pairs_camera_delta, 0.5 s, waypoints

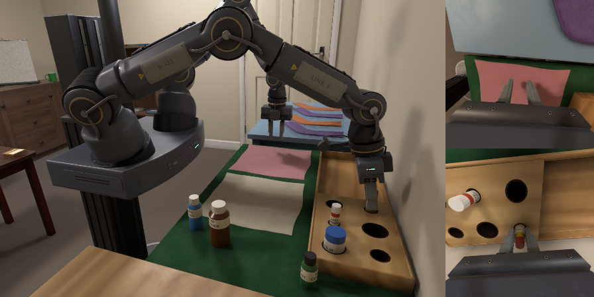R 343 121 637, 24 93 29, 35 -36 87, 23. L 207 -46 1072, 4 93 37, 93 10 -35, 28. Base. Camera 418, -4 -93 -37

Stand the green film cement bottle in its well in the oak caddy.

R: position x=+0 y=-1 z=-1 rotation rx=+0.3 ry=-0.3 rz=+0.3 grip=+31 | L: position x=+0 y=+0 z=+0 | base forward=+1 left=+1 turn_left=+0.0
